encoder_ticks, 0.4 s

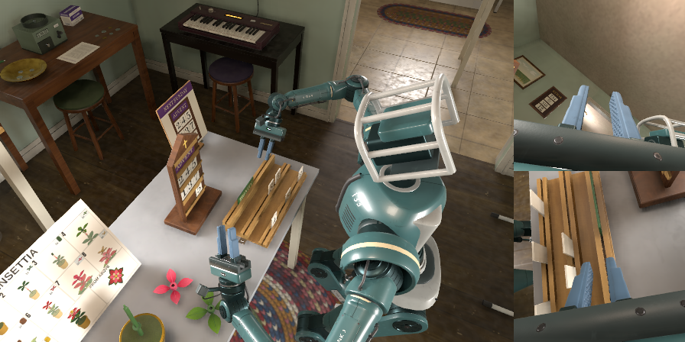R joints 90 71 -92 102 -62 66 -57, 456 -261 889, 10 57 -82, 99 -16 1, 20. L joints 56 71 -79 111 -125 -71 77, 431 222 1086, 24 -58 78, -82 30 48, 30. Torso joints 298. Base. Camera 212 730 1893, 18 -66 -73, -97 -26 0
3067,2860,1001,3212,1341,2798,1404,20,2691,2858,1147,3307,628,1242,2922,30,298,0,0,2048

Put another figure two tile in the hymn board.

3055,3084,1025,3404,1343,2819,1393,20,2691,2858,1147,3308,629,1242,2921,30,298,0,0,2048
